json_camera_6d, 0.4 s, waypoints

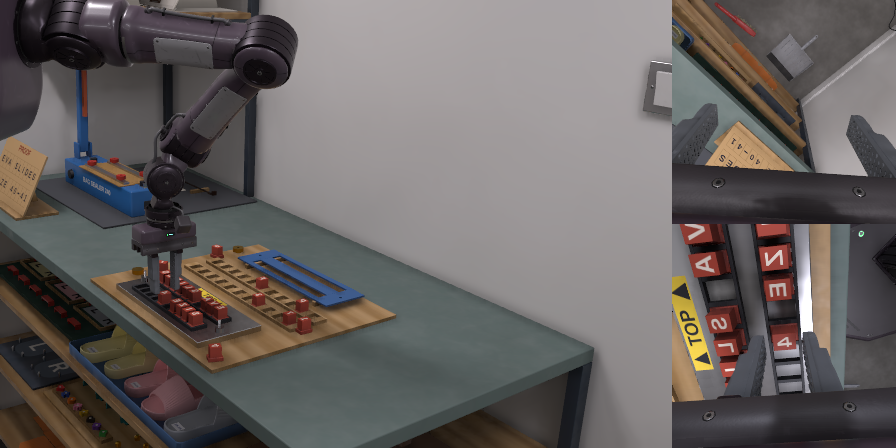R -323 114 1611, -5 95 29, -78 15 -60, 31. L -911 -304 1822, -6 95 31, -99 -9 11, 110. Base. Camera 683, 5 -95 -31
{"right": {"position": [-0.323, 0.114, 1.611], "rotation": [0.620, 0.259, -0.740, -0.783, 0.148, -0.604], "gripper": 0.031}, "left": {"position": [-0.911, -0.304, 1.822], "rotation": [-0.128, 0.296, -0.946, -0.990, -0.092, 0.105], "gripper": 0.110}, "base": [0.000, 0.000, 0.000]}

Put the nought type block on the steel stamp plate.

{"right": {"position": [-0.313, 0.085, 1.656], "rotation": [0.393, 0.295, -0.871, -0.918, 0.075, -0.389], "gripper": 0.031}, "left": {"position": [-0.911, -0.304, 1.821], "rotation": [-0.128, 0.298, -0.946, -0.990, -0.092, 0.105], "gripper": 0.110}, "base": [0.000, 0.000, 0.000]}
